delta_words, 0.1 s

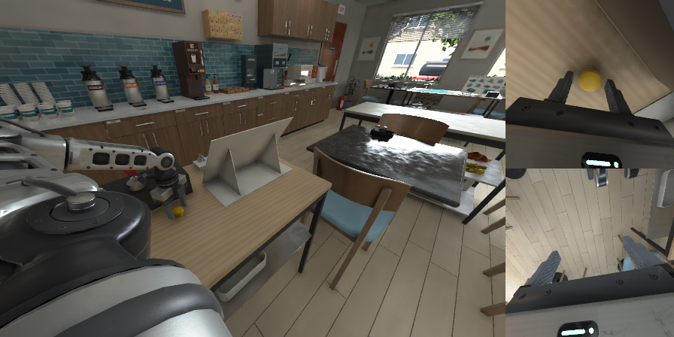R 373 34 -97, 0 100 0, -67 0 74, 110. L -272 452 435, 0 100 0, 33 0 95, 56. Base. Head 48 32. Camera 479, 0 54 84, 100 0 0

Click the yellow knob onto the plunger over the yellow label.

R right 0 L down 7 tipaway 0 B500500500 E499500
